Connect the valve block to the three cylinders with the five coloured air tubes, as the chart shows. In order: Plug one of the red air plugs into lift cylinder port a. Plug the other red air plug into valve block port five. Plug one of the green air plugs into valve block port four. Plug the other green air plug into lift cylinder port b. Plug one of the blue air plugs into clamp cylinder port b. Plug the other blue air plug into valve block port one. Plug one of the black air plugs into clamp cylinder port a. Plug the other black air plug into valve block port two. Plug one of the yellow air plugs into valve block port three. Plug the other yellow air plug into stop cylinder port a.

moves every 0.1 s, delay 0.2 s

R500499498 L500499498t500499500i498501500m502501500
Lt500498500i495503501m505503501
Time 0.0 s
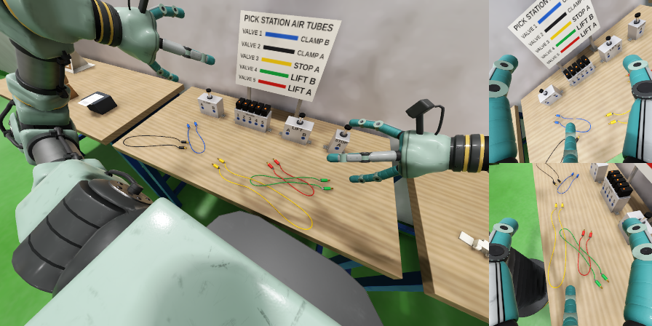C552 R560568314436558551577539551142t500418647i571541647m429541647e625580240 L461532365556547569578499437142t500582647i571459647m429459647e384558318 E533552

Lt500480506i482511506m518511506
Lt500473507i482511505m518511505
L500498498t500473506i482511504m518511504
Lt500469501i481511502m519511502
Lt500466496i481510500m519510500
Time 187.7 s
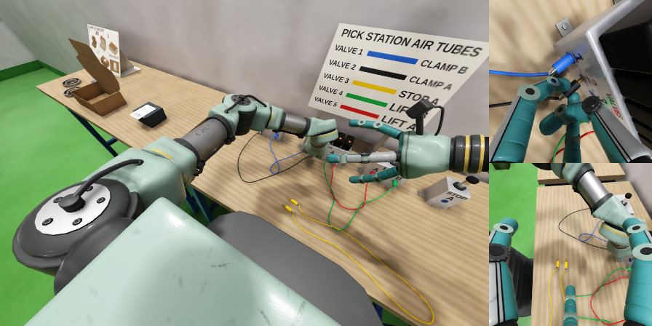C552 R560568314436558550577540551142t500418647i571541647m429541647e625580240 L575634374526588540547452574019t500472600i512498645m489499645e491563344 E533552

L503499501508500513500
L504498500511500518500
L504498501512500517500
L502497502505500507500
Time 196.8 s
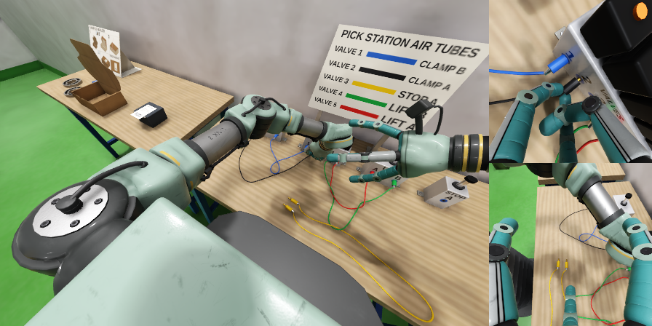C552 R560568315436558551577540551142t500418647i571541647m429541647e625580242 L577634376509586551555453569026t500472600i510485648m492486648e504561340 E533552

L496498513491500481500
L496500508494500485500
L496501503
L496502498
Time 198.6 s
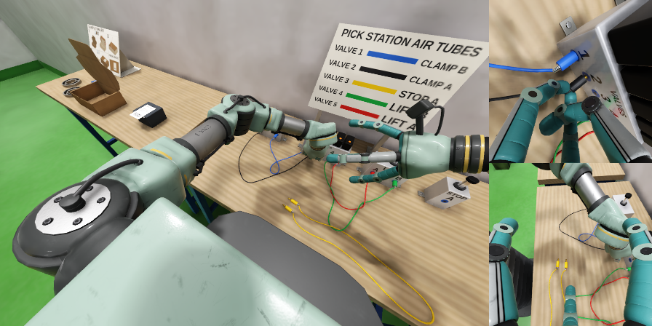C552 R560568314436558550577540551142t500418647i571541647m429541647e624580240 L574634373526587543545450574017t500472600i510495646m491495648e491564345 E533552

Lt500500502i502497501m497498500
Lm499500500
Li499500501
hold
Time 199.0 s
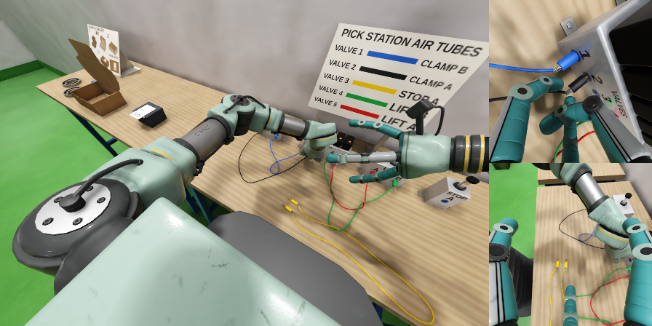C552 R560568314436558550577540551142t500418647i571541647m429541647e625580240 L574635373526587543545450574030t500472602i518490646m483490647e490564345 E533552

hold
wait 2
L499498499
hold
hold
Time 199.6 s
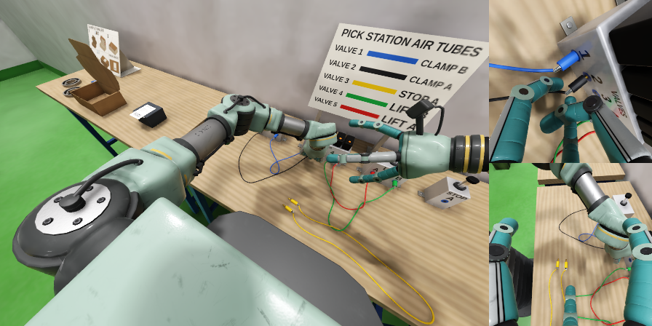C552 R560568314436558550577540551142t500418647i571541647m429541647e625580240 L574635373526587543545450574029t500472602i517490647m483490647e490564345 E533552

hold
L499498499i489506497m511506497
hold
Li489506497m511507497
Li491505497m511507496
Lm512507495
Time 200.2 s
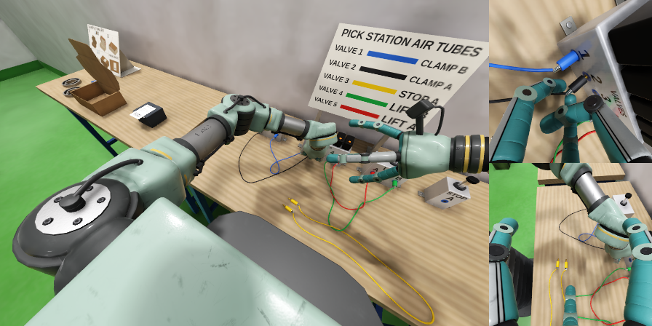C552 R560568314436558550577540551142t500418647i571541647m429541647e625580240 L574634373526587542545450574019t500472602i511494646m490494646e491564345 E533552

Lm512506494
Li486506493
Lt500500498
hold
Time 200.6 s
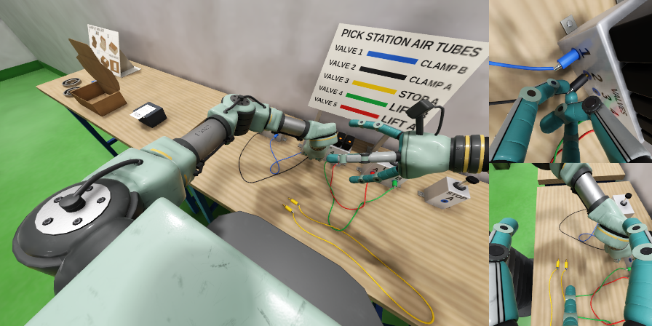C552 R560568314436558550577540551142t500418647i571541647m429541647e625580240 L574634372526587542545450574016t500472603i510496646m492496646e491564345 E533552

L499498501i487504494
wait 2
L501497505
L502495508501500499500
L504494511
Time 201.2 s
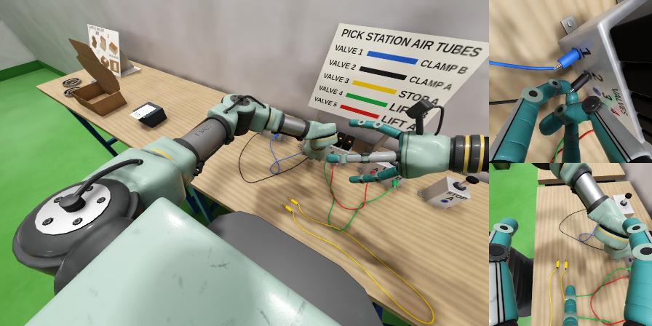C552 R560568314436558550577540551142t500418647i571541647m429541647e625580240 L574635372526587542545451574016t500472600i509497646m491497646e491564345 E533552

L504494513
L505494514t500500502
L505495514502500500500t500500499i489509493m512509493
L506496513505500506500i489511493m512511493
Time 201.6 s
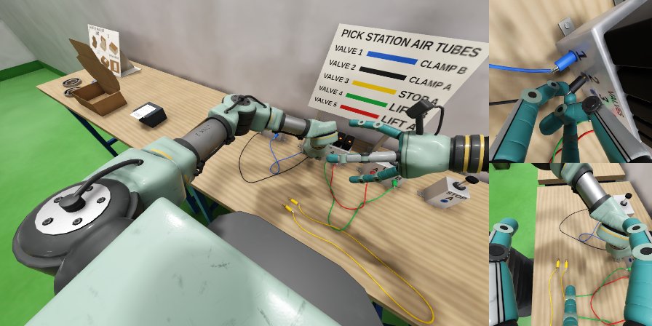C552 R560568314436558551577539551142t500418647i571541647m429541647e625580241 L575634374526587542545451574019t500472601i508492647m490492647e492564345 E533552

L507496511509500512500i488510493m512510493
L508496507513500517500
L507495507514500517500t500500501m512511493
L504496508507500506500
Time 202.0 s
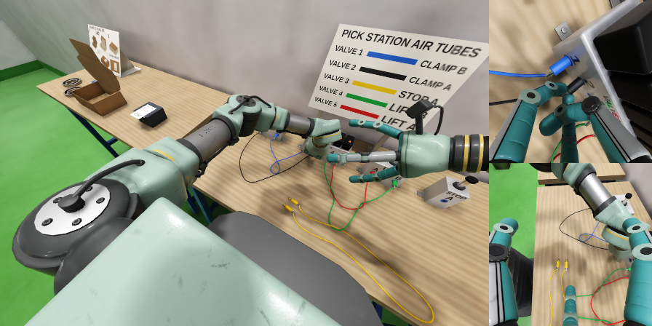C552 R560568315436558550577540551142t500418647i571541647m429541647e625580241 L576634376518587545550452572021t500472600i508489647m491490647e500561341 E533552

L501496509499500494500
L498496511492500483500
L497496510490500481500
L496498506493500485500
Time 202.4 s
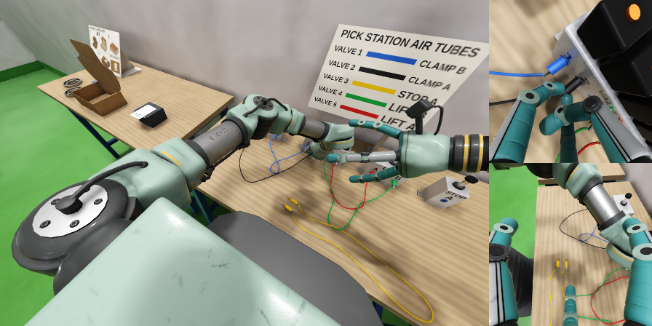C552 R560568315436558551577540551142t500418647i571541647m429541647e625580242 L576633376512586549553452570023t500472601i509488648m492489647e500561342 E533552

L496499501
L496501496
L496501493
L496501493
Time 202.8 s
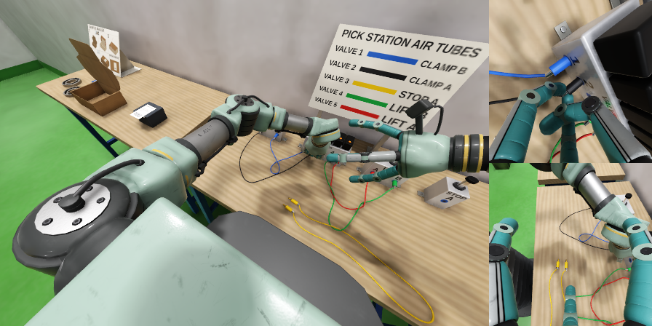C552 R560568315436558550577540551142t500418647i571541647m429541647e625580241 L576634376525587542546451574021t500472601i508490647m490490648e493563344 E533552

L496500494
L497498495t500500501i487503494m512503494
L497498496t500500502i487501494
hold
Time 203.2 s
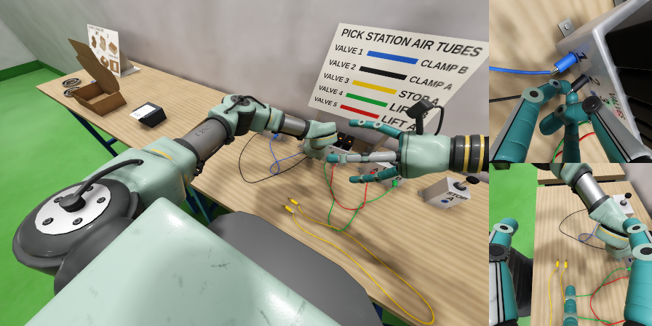C552 R560568314436558550577540551142t500418647i571541647m429541647e624580240 L574635373526587543545450574015t500472601i508498646m490498647e490564344 E533552

L498498497i488499494
Lt500500498m512500494
Li505496499m494496499
Li508496500m492496500
Li507495499m492496499
